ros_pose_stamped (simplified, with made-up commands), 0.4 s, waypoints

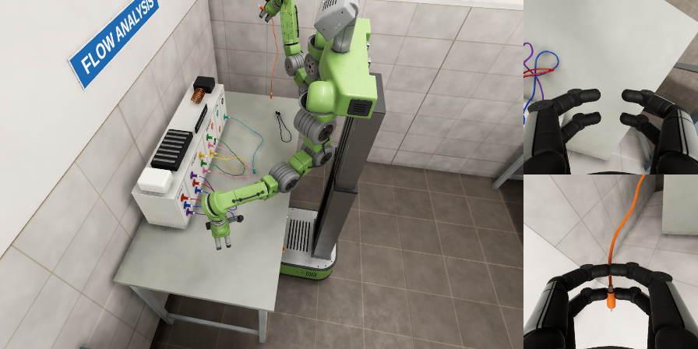R 401 -640 585, 48 -63 -61, 37 78 -51, 0, tips 18 -6 130, 18 5 131, -18 11 129, -18 -11 129. L 374 496 194, 0 0 -100, -40 92 0, 26, tips 18 21 131, 18 -21 130, -18 -21 131, -18 21 131. Base. Camera 125 1012 1284, 11 -62 -78, -98 -18 0
right_pose: {position: {x: 0.4011, y: -0.6398, z: 0.5849}, orientation: {x: 0.097, y: 0.891, z: -0.321, w: 0.306}}
right_gripper: {position: 0.0000}
right_thumb: {thumb_x: 0.0181, thumb_y: -0.0061, thumb_z: 0.1304}
right_index: {index_x: 0.0184, index_y: 0.0046, index_z: 0.1307}
right_middle: {middle_x: -0.0184, middle_y: 0.0107, middle_z: 0.1291}
right_ring: {ring_x: -0.0184, ring_y: -0.0111, ring_z: 0.1291}
left_pose: {position: {x: 0.3743, y: 0.4961, z: 0.1935}, orientation: {x: 0.203, y: -0.979, z: 0.002, w: 0.000}}
left_gripper: {position: 0.0261}
left_thumb: {thumb_x: 0.0185, thumb_y: 0.0211, thumb_z: 0.1310}
left_index: {index_x: 0.0184, index_y: -0.0210, index_z: 0.1303}
left_middle: {middle_x: -0.0184, middle_y: -0.0210, middle_z: 0.1310}
left_ring: {ring_x: -0.0184, ring_y: 0.0211, ring_z: 0.1307}
base: {forward: 0.0000, left: 0.0000, turn_left: 0.000}

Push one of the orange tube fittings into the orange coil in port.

right_pose: {position: {x: 0.4011, y: -0.6397, z: 0.5851}, orientation: {x: 0.097, y: 0.891, z: -0.321, w: 0.306}}
right_thumb: {thumb_x: 0.0181, thumb_y: 0.0214, thumb_z: 0.1044}
right_index: {index_x: 0.0184, index_y: -0.0334, index_z: 0.0878}
right_middle: {middle_x: -0.0184, middle_y: -0.0261, middle_z: 0.0937}
right_ring: {ring_x: -0.0184, ring_y: 0.0252, ring_z: 0.0941}
left_gripper: {position: 0.0260}
left_thumb: {thumb_x: 0.0185, thumb_y: 0.0210, thumb_z: 0.1310}
left_index: {index_x: 0.0184, index_y: -0.0215, index_z: 0.1304}
left_middle: {middle_x: -0.0184, middle_y: -0.0214, middle_z: 0.1310}
left_ring: {ring_x: -0.0184, ring_y: 0.0214, ring_z: 0.1306}
base: {forward: -0.0002, left: 0.0000, turn_left: 0.000}
